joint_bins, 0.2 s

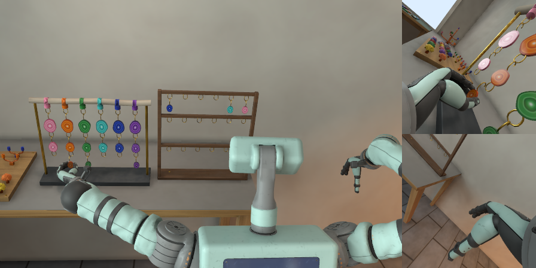R joints 80 147 -38 132 143 -68 43, 386 -357 1024, 0 0 -100, 100 0 0, 81, tips 13 -10 103, 18 89 104, 3 90 105. L joints 100 87 -118 76 1 -58 -110, 698 621 882, 100 -1 0, -1 -100 1, 16, tips 13 -24 104, 18 -52 106, 3 -54 105. Torso joints 96. Base. Camera -585 250 1707, 88 -9 -47, -8 -100 6

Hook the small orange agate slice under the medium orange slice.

128 128 128 128 128 128 128 255 128 128 128 128 128 128 128 128 128 127 124 129 121 127 130 128 5 128 128 128 128 128 128 128 128 128 128 128 128 128
